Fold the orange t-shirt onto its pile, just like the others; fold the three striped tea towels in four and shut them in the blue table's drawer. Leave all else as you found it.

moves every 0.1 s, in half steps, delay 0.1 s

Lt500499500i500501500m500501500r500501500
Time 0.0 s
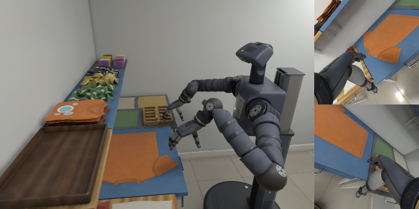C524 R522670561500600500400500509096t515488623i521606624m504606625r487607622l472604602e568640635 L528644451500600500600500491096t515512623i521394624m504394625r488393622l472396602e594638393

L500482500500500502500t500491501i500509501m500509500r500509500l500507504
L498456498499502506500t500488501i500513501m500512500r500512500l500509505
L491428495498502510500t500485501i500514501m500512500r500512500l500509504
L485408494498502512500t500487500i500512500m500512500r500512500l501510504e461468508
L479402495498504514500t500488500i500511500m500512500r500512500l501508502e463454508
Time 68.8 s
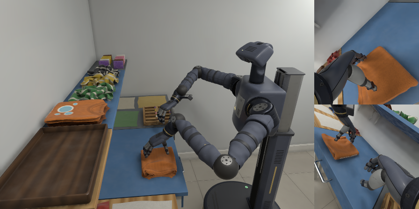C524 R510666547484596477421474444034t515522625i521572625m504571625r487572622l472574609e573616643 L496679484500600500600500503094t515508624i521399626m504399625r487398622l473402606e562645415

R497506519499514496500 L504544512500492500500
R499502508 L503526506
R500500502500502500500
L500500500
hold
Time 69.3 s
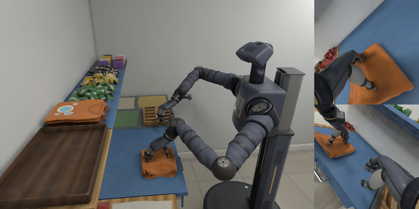C524 R510667551484596477416475451034t515522625i521572625m504571625r487572622l472574609e575617645 L497686486500600500600500508094t515508624i521399626m504398625r487398622l473402606e562650418

L500502500
L500506500500498500500
L500510498
L500508498
L500504500498500500500
L500502500m500499501
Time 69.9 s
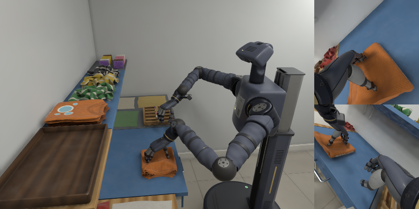C524 R510667551484596478416475451034t515522625i521572625m504571625r487572622l472574609e575617645 L497687486500600500600500509094t515508624i521399626m504399625r488398622l473402606e562650418

L500502500
hold
Li500499499
L494502499500508500500
L488504500500518500500i500499499
L484502500502526500500i500497498
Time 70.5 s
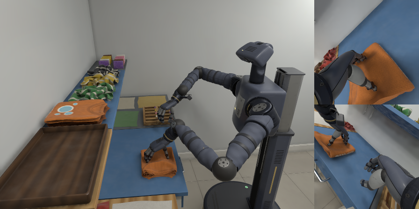C524 R510667551484596478416475451034t515522625i521572625m504571625r487572622l472574609e575617645 L496688486500600499600500506094t515508624i521400626m504398626r488398622l473402606e562650418

L482502503502532498500i500496498m501500500
L482502501500534498500i501495497
L482502501500536500500i501494497
L482502503500536500500i501492496m500499499
L482502503500534500500i501491496
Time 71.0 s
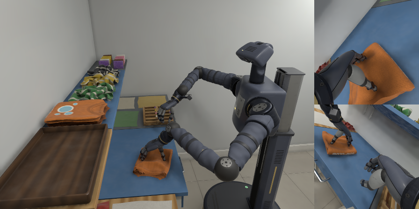C524 R510667551484596478416475451034t515522625i521572625m504571625r487572622l472574609e575617645 L492688486500600500597500477094t515508624i521400626m504399626r488398622l473402606e563648416

L484504502500534500500i501491496
L486502502502536500500i501491495
L488502502502536500500i500492496
L490502502500534500500i500493496m500500501
L490502504500534500500i500494496
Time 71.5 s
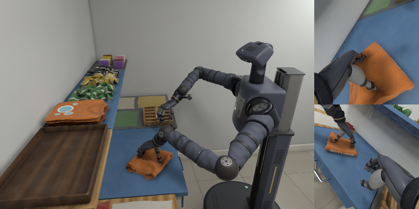C524 R510667551484596478416475451034t515522625i521572625m504571625r487572622l472574609e575617645 L488688487500600500584500446096t515508624i521393624m504398625r488398622l473402606e563647415

L492502503500534498500i501495497
L492504503500536498500t500499500i500496498m501501500r500502500l499498499
L492504503500536500500t500494501i500504501m500502500r500504500l499499500
L494504501500534500500t500490502i500507502m500503500
L494504503500534498500t500492502r500503500l499500500
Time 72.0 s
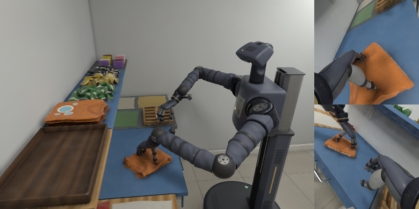C524 R510667551484596478416475451034t515522625i521572625m504571625r487572622l472574609e575617645 L485688487499600500563500422095t516506625i521393624m504399625r488400622l473402606e561646418

L494504503500536498500t499496500m501502500r500502500
L494506503498536498500t499500499m501500500
L496506503498536498500t499502499i500497499r500501500l500501500
L498504502500534498500i500497499m500500501r500502500l501502501
L498504502500532498500
